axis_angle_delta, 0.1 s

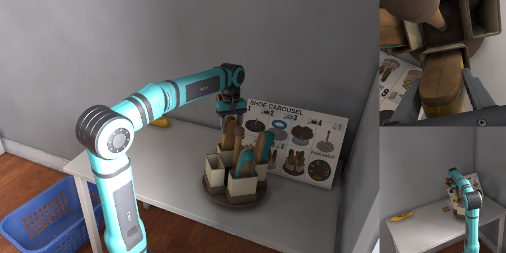R 483 -287 237, -9 -9 -99, -39 92 -4, 54. Camera -599 -334 925, 83 17 -53, 20 -98 0

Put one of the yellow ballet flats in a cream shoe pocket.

position: 0.4 0.1 -1.3; rotation: -0.36 0.93 -0.13 1.2; gripper: 4.5
